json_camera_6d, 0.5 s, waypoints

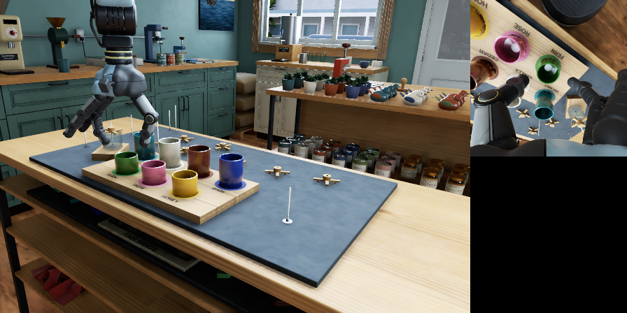R -270 -46 874, -3 95 32, -99 -7 10, 75, tips 0 -50 176, 30 124 157, 0 48 178, -30 123 159. Camera 365, 3 -95 -32
{"arm": {"position": [-0.270, -0.046, 0.874], "rotation": [-0.113, 0.314, -0.943, -0.993, -0.067, 0.096], "gripper": 0.075, "thumb": [0.000, -0.050, 0.176], "index": [0.030, 0.124, 0.157], "middle": [0.000, 0.048, 0.178], "ring": [-0.030, 0.123, 0.159]}}

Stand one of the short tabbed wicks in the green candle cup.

{"arm": {"position": [-0.274, -0.087, 0.884], "rotation": [-0.113, 0.311, -0.944, -0.993, -0.077, 0.093], "gripper": 0.047, "thumb": [0.000, -0.035, 0.176], "index": [0.030, 0.125, 0.157], "middle": [0.000, 0.033, 0.178], "ring": [-0.030, 0.125, 0.157]}}
